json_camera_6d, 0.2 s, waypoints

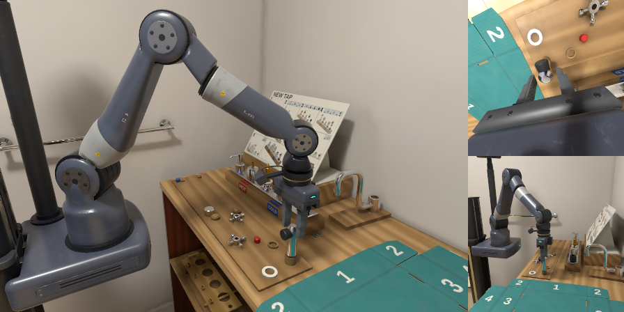R 143 171 703, 1 94 34, -45 -30 84, 42. Base. Camera 510, -1 -94 -34
{"arm": {"position": [0.143, 0.171, 0.703], "rotation": [-0.891, 0.158, -0.426, -0.455, -0.298, 0.839], "gripper": 0.042}, "base": [0.000, 0.000, 0.000]}

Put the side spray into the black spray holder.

{"arm": {"position": [0.143, 0.186, 0.708], "rotation": [-0.891, 0.160, -0.425, -0.454, -0.297, 0.840], "gripper": 0.042}, "base": [0.000, 0.000, 0.000]}
